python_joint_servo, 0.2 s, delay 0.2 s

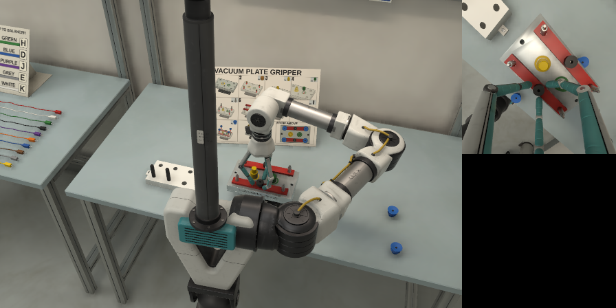R joints 94 38 -81 117 -86 99 -21, 399 -64 113, 0 0 -100, 19 -98 0, 36, tips 0 -24 199, 21 12 200, -21 13 199. Torso joints 306. Base. Camera -662 -225 1246, 71 17 -68, 22 -98 -2
arm.servo_j([1.648, 0.659, -1.407, 2.041, -1.494, 1.720, -0.373])
arm.gripper.move(0.036)
arm.move_thumb(0.000, -0.024, 0.199)
arm.move_index(0.021, 0.012, 0.200)
arm.move_middle(-0.021, 0.013, 0.199)
torso.move(0.306)
base.move(0.000, 0.000, 0.000)

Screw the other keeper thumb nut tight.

arm.servo_j([1.628, 0.655, -1.384, 2.039, -1.500, 1.738, -1.327])
arm.gripper.move(0.025)
arm.move_thumb(0.000, -0.017, 0.199)
arm.move_index(0.016, 0.009, 0.199)
arm.move_middle(-0.014, 0.009, 0.199)
